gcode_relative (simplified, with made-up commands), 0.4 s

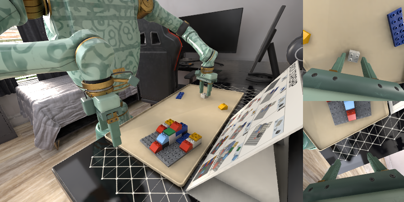R 401 -199 136, -1 0 -100, 99 -10 -1, 80. L 334 437 36, -1 0 -100, -96 29 1, 47. Base. Camera 730 -321 372, -69 59 -42, 67 74 -7

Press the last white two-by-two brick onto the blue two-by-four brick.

T2 G91 G1 X-0.6 Y-0.7 Z-5.1 A-0.1 B-0.5 C-0.5 S1.6
